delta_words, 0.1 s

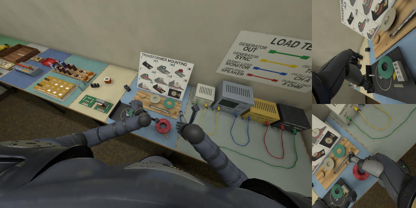R 95 570 237, -64 59 50, 72 69 11, 30, tips 86 61 87, 21 106 124, 4 106 125, -13 107 122, -29 103 103. L -155 622 356, -60 77 21, -9 19 -98, 69, tips 15 12 123, 15 -102 125, 6 -44 74, -10 -40 66, -22 -39 60. Base. Head 10 57. Camera 734, 0 84 54, 100 0 0

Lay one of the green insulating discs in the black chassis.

R right 0t500500500i500500500r500500500l501501499 L right 4 down 6 away 1 tipnear 3 cw 5 tipleft 7 open 1t500499500i500496498m500500500r500500500l500500500 B500500500 E500500
